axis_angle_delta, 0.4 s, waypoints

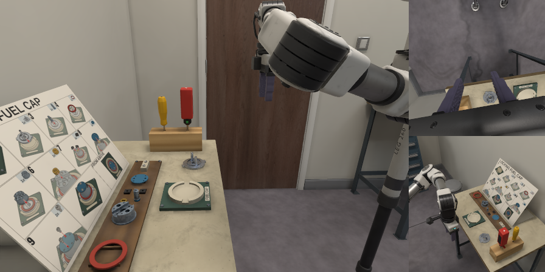R 543 -196 223, -1 1 -100, -14 99 1, 52. Camera 681 565 385, 6 -93 -37, -100 -6 -1

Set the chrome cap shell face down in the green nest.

position: 16.2 3.7 -0.4; rotation: 0.02 -0.04 1.00 15.2
